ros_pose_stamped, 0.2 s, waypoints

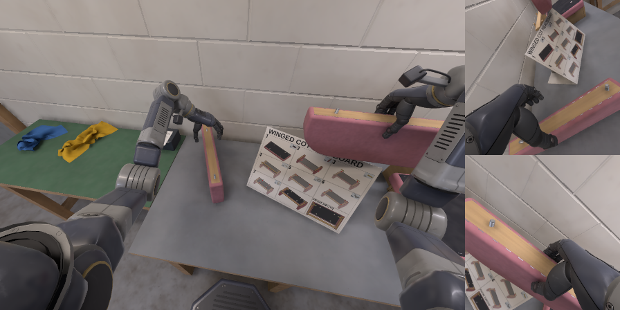R 555 -340 423, 0 0 -100, 100 0 0, 48, tips 15 15 125, 19 78 125, 4 78 125, -13 78 122, -28 77 109. L 634 198 228, -1 0 -100, -35 94 0, 80, tips 15 1 124, 21 -94 125, 4 -94 125, -12 -95 121, -28 -95 107. Base. Camera 115 11 729, 66 11 -75, 16 -99 0
right_pose: {position: {x: 0.5547, y: -0.3397, z: 0.4225}, orientation: {x: -0.707, y: -0.707, z: 0.000, w: 0.000}}
right_gripper: {position: 0.0480}
right_thumb: {thumb_x: 0.0152, thumb_y: 0.0154, thumb_z: 0.1245}
right_index: {index_x: 0.0195, index_y: 0.0785, index_z: 0.1253}
right_middle: {middle_x: 0.0037, middle_y: 0.0784, middle_z: 0.1254}
right_ring: {ring_x: -0.0126, ring_y: 0.0781, ring_z: 0.1217}
right_little: {little_x: -0.0279, little_y: 0.0770, little_z: 0.1090}
left_pose: {position: {x: 0.6340, y: 0.1985, z: 0.2284}, orientation: {x: 0.180, y: -0.984, z: 0.001, w: 0.004}}
left_gripper: {position: 0.0798}
left_thumb: {thumb_x: 0.0150, thumb_y: 0.0006, thumb_z: 0.1245}
left_index: {index_x: 0.0208, index_y: -0.0942, index_z: 0.1253}
left_middle: {middle_x: 0.0042, middle_y: -0.0941, middle_z: 0.1252}
left_ring: {ring_x: -0.0122, ring_y: -0.0952, ring_z: 0.1215}
left_little: {little_x: -0.0278, little_y: -0.0955, little_z: 0.1068}
base: {forward: 0.0000, left: 0.0000, turn_left: 0.000}

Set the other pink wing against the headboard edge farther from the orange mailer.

right_pose: {position: {x: 0.5530, y: -0.3389, z: 0.4264}, orientation: {x: -0.707, y: -0.707, z: 0.001, w: -0.001}}
right_gripper: {position: 0.0334}
right_thumb: {thumb_x: 0.0184, thumb_y: 0.0713, thumb_z: 0.0984}
right_index: {index_x: 0.0206, index_y: 0.0461, index_z: 0.1164}
right_middle: {middle_x: 0.0048, middle_y: 0.0603, middle_z: 0.1202}
right_ring: {ring_x: -0.0120, ring_y: 0.0704, ring_z: 0.1207}
right_little: {little_x: -0.0275, little_y: 0.0729, little_z: 0.1090}
left_pose: {position: {x: 0.6320, y: 0.1974, z: 0.1894}, orientation: {x: 0.188, y: -0.982, z: 0.000, w: 0.002}}
left_gripper: {position: 0.0799}
left_thumb: {thumb_x: 0.0148, thumb_y: 0.0008, thumb_z: 0.1246}
left_index: {index_x: 0.0208, index_y: -0.0939, index_z: 0.1260}
left_middle: {middle_x: 0.0041, middle_y: -0.0934, middle_z: 0.1253}
left_ring: {ring_x: -0.0123, ring_y: -0.0955, ring_z: 0.1215}
left_little: {little_x: -0.0282, little_y: -0.0962, little_z: 0.1062}
base: {forward: -0.0004, left: 0.0002, turn_left: 0.000}
